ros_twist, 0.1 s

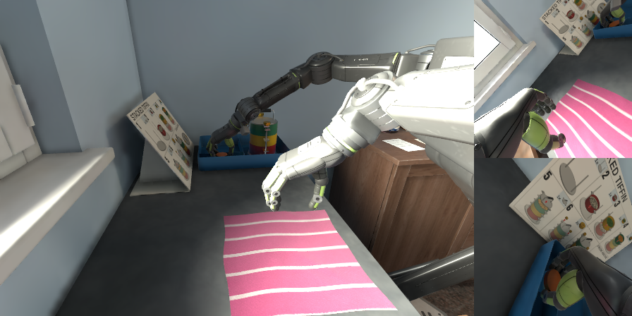R 673 -258 47, 5 -24 -97, 98 20 0, 42, tips 16 17 124, 21 73 126, 4 76 126, -12 66 121, -28 69 109. L 416 176 160, 0 0 -100, -100 7 0, 51, tips 15 -14 124, 21 -80 125, 4 -80 125, -13 -81 121, -28 -82 109. Base. Camera 456 565 420, 17 -90 -41, -98 -18 -1

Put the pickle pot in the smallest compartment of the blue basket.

right_twist: {linear: {x: 0.000, y: 0.000, z: 0.000}, angular: {x: 0.00, y: 0.00, z: 0.00}}
right_gripper: {position: 0.062}
right_thumb: {thumb_x: -0.005, thumb_y: -0.038, thumb_z: 0.000}
right_index: {index_x: 0.001, index_y: 0.056, index_z: 0.000}
right_middle: {middle_x: 0.000, middle_y: 0.037, middle_z: 0.000}
right_ring: {ring_x: -0.001, ring_y: 0.080, ring_z: 0.000}
right_little: {little_x: 0.005, little_y: 0.063, little_z: 0.000}
left_twist: {linear: {x: 0.000, y: 0.000, z: 0.000}, angular: {x: 0.00, y: 0.00, z: 0.00}}
left_gripper: {position: 0.052}
left_thumb: {thumb_x: 0.000, thumb_y: 0.000, thumb_z: 0.000}
left_index: {index_x: 0.000, index_y: 0.000, index_z: 0.000}
left_middle: {middle_x: 0.000, middle_y: 0.000, middle_z: 0.000}
left_ring: {ring_x: 0.000, ring_y: 0.000, ring_z: 0.000}
left_little: {little_x: 0.000, little_y: 0.000, little_z: 0.000}
cmd_vel: {linear: {x: 0.000, y: 0.000}, angular: {z: 0.00}}
